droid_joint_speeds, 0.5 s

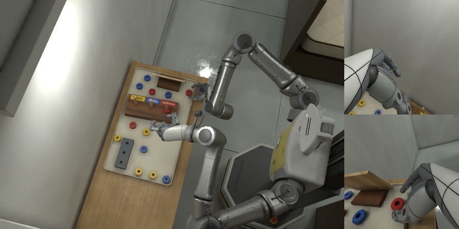R joints 99 47 -101 120 -132 107 21, 607 -194 817, 81 4 -59, 5 -100 0, 28, tips 14 20 134, 16 81 136, 7 47 80, -11 43 71. L joints 93 63 -49 121 57 -92 139, 662 134 1189, 58 -58 -57, -71 -71 0, 27, tips 15 -21 123, 16 -81 124, 7 -47 80, -11 -43 71. Torso joints 506. Camera 484 616 2517, 10 -36 -93, -95 -32 2

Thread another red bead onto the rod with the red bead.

[0.06, -0.07, -0.15, -0.08, 0.02, -0.12, 0.07, 0.74, 0.000, 0.000, 0.000, 0.000, 0.000, 0.000, 0.000, 0.000, 0.000, 0.000, 0.000, 0.000, 0.00, 0.00, 0.00, -0.01, 0.01, 0.00, 0.00, 0.74, 0.000, 0.000, 0.000, 0.000, 0.000, 0.000, 0.000, 0.000, 0.000, 0.000, 0.000, 0.000, -0.003]
